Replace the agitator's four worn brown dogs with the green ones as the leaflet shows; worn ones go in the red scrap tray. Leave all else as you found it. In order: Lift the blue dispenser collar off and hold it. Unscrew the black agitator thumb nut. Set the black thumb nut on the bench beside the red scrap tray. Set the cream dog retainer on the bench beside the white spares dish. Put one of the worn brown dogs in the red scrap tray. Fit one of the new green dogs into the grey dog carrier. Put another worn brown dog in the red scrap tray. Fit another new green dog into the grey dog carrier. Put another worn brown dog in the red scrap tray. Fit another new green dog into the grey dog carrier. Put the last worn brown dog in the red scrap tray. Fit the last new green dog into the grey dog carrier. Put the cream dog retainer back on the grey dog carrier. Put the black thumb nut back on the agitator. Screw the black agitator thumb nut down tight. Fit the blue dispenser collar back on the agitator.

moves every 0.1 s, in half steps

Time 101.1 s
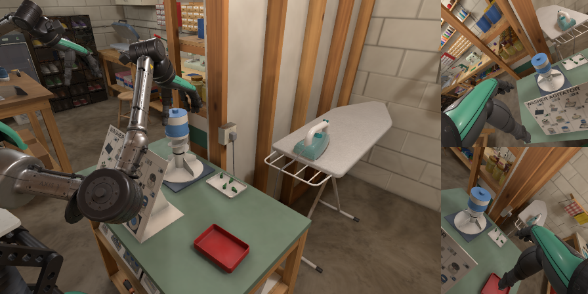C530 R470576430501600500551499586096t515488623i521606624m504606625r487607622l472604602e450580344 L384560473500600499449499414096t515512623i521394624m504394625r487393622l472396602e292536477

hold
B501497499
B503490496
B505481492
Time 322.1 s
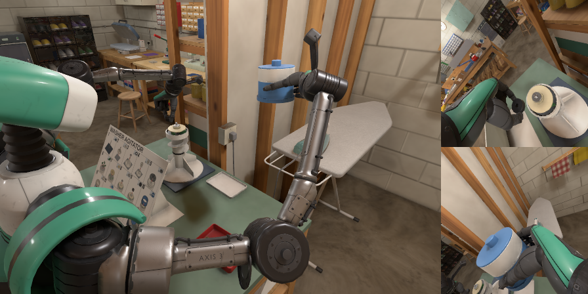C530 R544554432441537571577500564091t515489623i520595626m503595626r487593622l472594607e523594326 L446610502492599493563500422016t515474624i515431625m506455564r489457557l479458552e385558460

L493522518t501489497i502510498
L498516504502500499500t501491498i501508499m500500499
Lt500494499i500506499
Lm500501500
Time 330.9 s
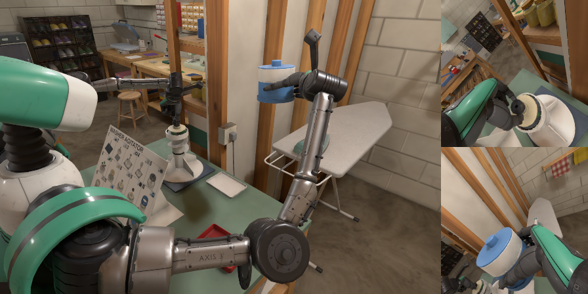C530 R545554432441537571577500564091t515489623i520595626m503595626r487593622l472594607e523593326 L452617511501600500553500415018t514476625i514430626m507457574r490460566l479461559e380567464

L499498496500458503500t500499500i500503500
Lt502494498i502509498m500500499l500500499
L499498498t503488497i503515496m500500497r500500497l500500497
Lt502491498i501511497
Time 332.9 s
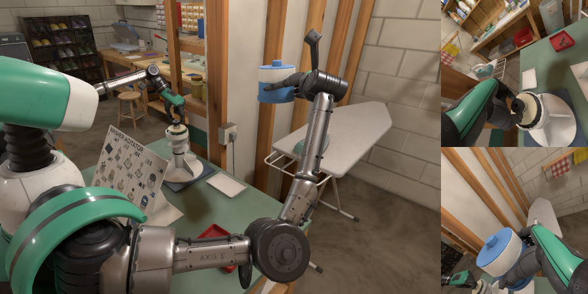C530 R545554432441537571577500564091t515489623i520595626m503595626r487593622l472594607e523593326 L452617512500600501409500541015t515473624i514430626m507456563r490457556l478458551e370579466

L498498497498560501500t501493498i502512497
L495498496498494501500t500499500i500502500
L493500498498438501500t500501500i500499500
L490498497500410500500i500497500
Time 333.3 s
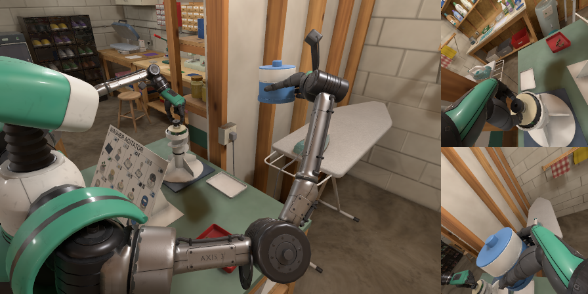C530 R545554432441537571577500564091t515489623i520595626m503595626r487593622l472594607e523593326 L451617511499600500404499529018t514475624i514428626m507456563r490457556l478458551e372579466

L495500496500398500500t501502500i500498500e400490490
L498500497502396499500t501503500i500499500
L500500497500398497500t500504500i500499500
L500500497500400497500
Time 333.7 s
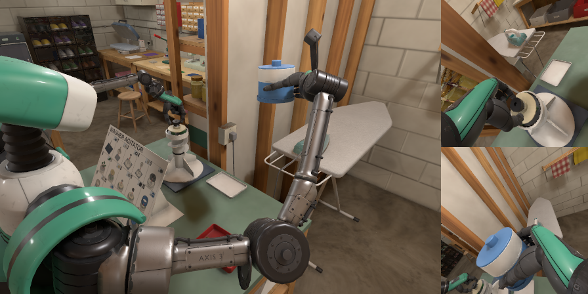C530 R545554432441537571577500564091t515489623i520595626m503595626r487593622l472594607e523593326 L451618511499600499410499456022t515477624i514425626m507456563r490457556l478458551e355577464

L500498497502402499500i500499499
L502496499502402499500e518480501
L503498498502398499500i500501500m500501505r500500503l501502502
L503498498502392499500t500501500m500501506r500501504l500501503e562474506
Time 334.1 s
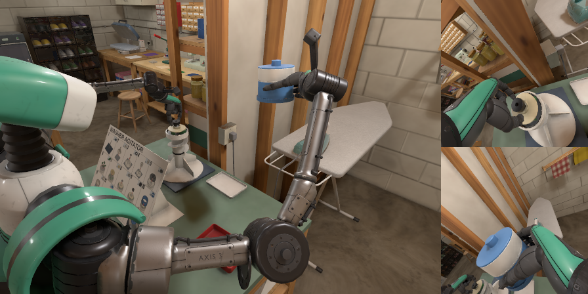C530 R544554432441537571577500564091t515489623i520595626m503595626r487593622l472594607e523593326 L451617510500600499465499406023t514479624i514425625m507456565r490457557l479459552e358574464

L503500498503388500500i501502500m499500506r500502507l501502506
L502498499501388502500t501498500i501503500m499500508r500502508l500501507e598478501
L503498498501388502500t501496500i501506500
L503498498501404502500i500505500e597492490
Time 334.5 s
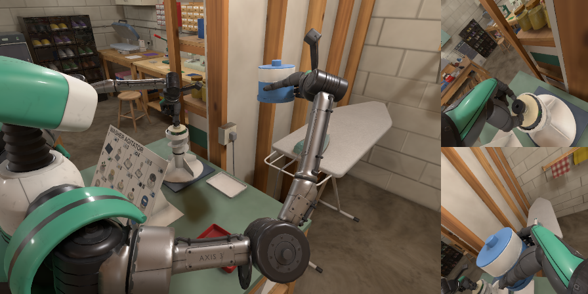C530 R545554432441537571577500564091t515489623i520595626m503595626r487593622l472594607e523593326 L452617510501600500545499410019t515477624i515429626m506457574r491460566l478461559e377569464

L500500497501482502500t500496500i500505500
L499500498501564502500t500501500i500501499
L494500499498602501500t500495499i500507498m500500499r500500499l501500499e404502504
L494500499498610501500t500489498i501513497m500500497r500500497l501500497
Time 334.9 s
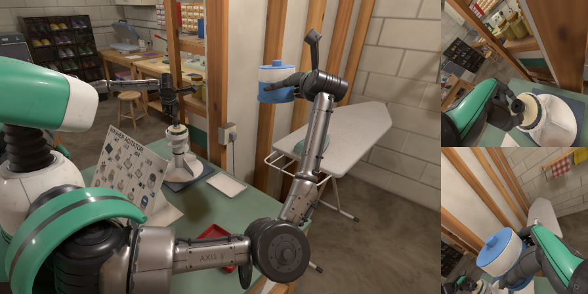C530 R545554432441537571577500564091t515489623i520595626m503595626r487593622l472594607e523594326 L452618510499600500512500401018t515476624i515430625m506457574r491460566l479461560e371570465

L499498498499612498500t501484496i502516496
L500500497499612498500t500486497m500500497r500500497
L500500497499608498500i503517496m500500497r499500497l500500498
L500500497499602498500m500500497l500500498e468518494
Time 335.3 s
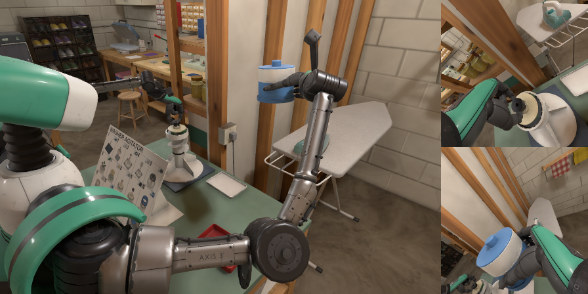C530 R545554432441537571577500564091t515489623i520595626m503595626r487593622l472594607e523593326 L451617511499600500429499429014t515473624i515431625m506457570r490460562l479460556e356575464

L499500496499598498500m500500497r500500497l500500498
L499500496499598498500m500500497r500499497l501499498
L499500496499600498500
L499500496497604500500t502489497m500500497r500499497l500499498
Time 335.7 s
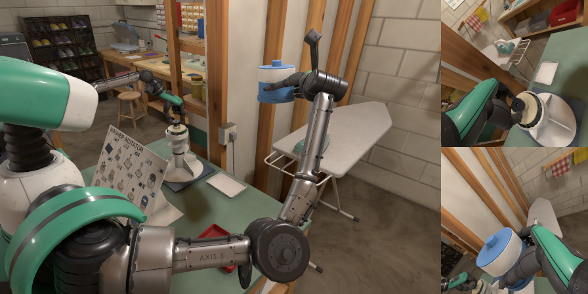C530 R545554432441537571577500564091t515489623i520595626m503595626r487593622l472594607e523593326 L451617512499600501400499495014t514472624i515430626m506457567r490459559l479459554e358578464

L499500496497602500500e587506513
L499500496497596500500
L498500497498588501500t502490497i502516496m500499498l500500499
L496500495498536501500t501496499i501507499m500500499
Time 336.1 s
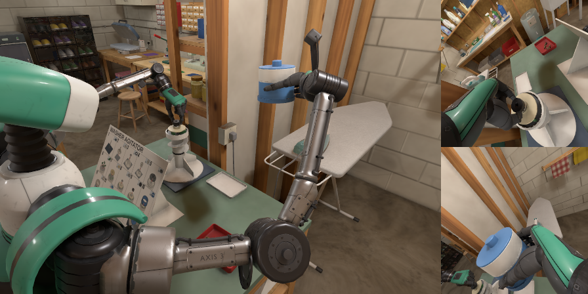C530 R545554432441537571577500564091t515489623i520595626m503595626r487593622l472594607e523594326 L452617512500600500417500556015t514473624i514431625m506456564r490459557l478459552e379579466

L495500494500468500500t499500500i500499500m500500501r500500501l500500501e450496503
L491500494500426500500t500499500l500500501e400496502
L491500494500406500500t501501500i500497500e396494495
L495502496499396498500t501502500i500498500e407490489
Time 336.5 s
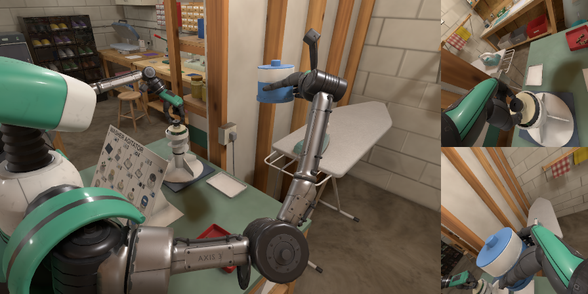C530 R544553432441537571577500564091t515489623i520595626m503595626r487593622l472594607e523594326 L451617511499600500400499503018t513474624i515425626m506456565r490459558l478459553e364578465

L502498499500396497500t500504500i500499500
L502500499502400499500t500503500
L502498499502402499500
L500498497500402497500t501502500i500501499m500500504r500500502l501501502
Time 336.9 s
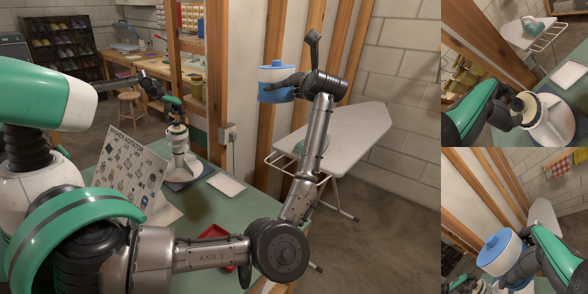C530 R545554432441537571577500564091t515489623i520595626m503595626r487593622l472594607e523593326 L451618511499600499424499435021t513477624i514425626m506456565r490459558l478459553e354575463

L500498497502400499500t501502501m500500506r500500504l501501504
L502500499502394499500t501502501m500500506r500501503l500500503e552474506
L504498499502390499500i501501500m500500504r500500502l500500503
L504498499501388502500t501501500r500500502e592474503
